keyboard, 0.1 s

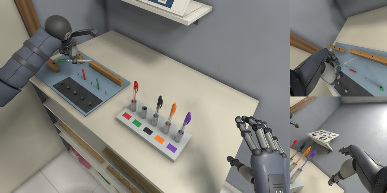R 257 372 216, -6 43 90, -3 -90 43, 96, tips 15 -12 123, 21 106 124, 4 106 125, -13 107 122, -28 104 102. L -260 453 612, -1 100 0, 30 0 -95, 0, tips 18 -36 106, 19 -55 108, 6 -44 65, -10 -43 58, -22 -41 53. Base. Camera 553, 6 72 69, 100 -8 0

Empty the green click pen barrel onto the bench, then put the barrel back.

L> d16 r7 s2 e4
